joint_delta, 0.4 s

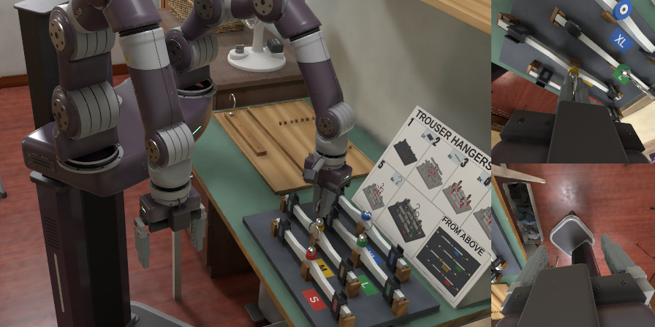R joints 20 5 25 126 0 24 11, 310 -279 211, 0 0 -100, -52 -85 0, 94. L joints -14 35 25 87 0 33 89, 470 85 137, 0 0 -100, 96 -27 0, 7. Torso joints 768. Base. Camera 780 -980 931, -36 76 -53, 89 46 6

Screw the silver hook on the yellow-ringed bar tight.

L501501502497502501012493 B500500500
